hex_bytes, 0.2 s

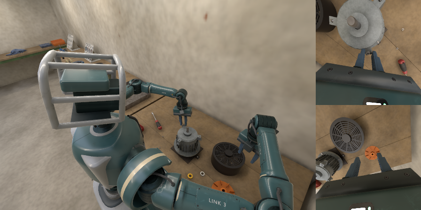R 347 617 372, -1 100 1, 51 1 -86, 50. L 104 693 674, 4 98 -19, -93 11 35, 20. Base. Camera 869, -6 61 79, 100 10 0

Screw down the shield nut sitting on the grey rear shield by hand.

8008008008008008008C3801803819800804282D17800800800
